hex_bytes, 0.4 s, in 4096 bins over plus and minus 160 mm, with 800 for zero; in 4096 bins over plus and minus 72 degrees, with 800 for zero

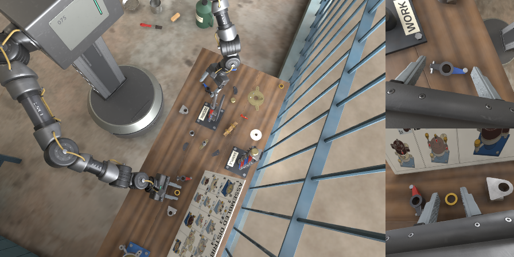R -77 1234 23, 73 64 -21, -28 0 -96, 41. L 72 1233 541, -49 82 -31, -54 0 84, 89. Base. Camera 2016, 0 97 25, 100 0 0

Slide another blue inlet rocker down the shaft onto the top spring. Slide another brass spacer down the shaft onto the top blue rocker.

7D48018407FB8007F7FD07E380484D8048018078E6800800800
